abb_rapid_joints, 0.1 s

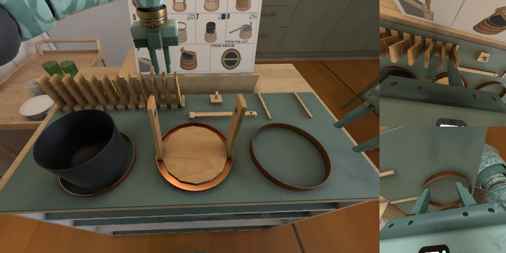R joints 54 91 -33 115 144 -105 147, 408 -395 104, 0 33 -94, -100 0 0, 60. L joints 121 7 -104 52 147 -109 79, 637 64 150, -2 -4 -100, 0 -100 4, 24. Torso joints 207. Base. Camera 202 -3 413, 62 -2 -78, -3 -100 0
T_ROB_R: MoveAbsJ [53.7,91.3,-33.1,114.6,144.5,-105.5,147.4], vmax, fine, tool0;
T_ROB_R: g_MoveTo 59.9;
T_ROB_L: MoveAbsJ [120.5,6.9,-103.7,52.1,147.2,-109.3,78.6], vmax, fine, tool0;
T_ROB_L: g_MoveTo 23.9;
Set_torso [206.8];
Set_base [0.0,0.0,0.0];

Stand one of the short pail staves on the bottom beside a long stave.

T_ROB_L: MoveAbsJ [118.8,7.4,-103.8,53.4,144.8,-106.8,78.1], vmax, fine, tool0;
Set_base [0.0,0.2,0.0];
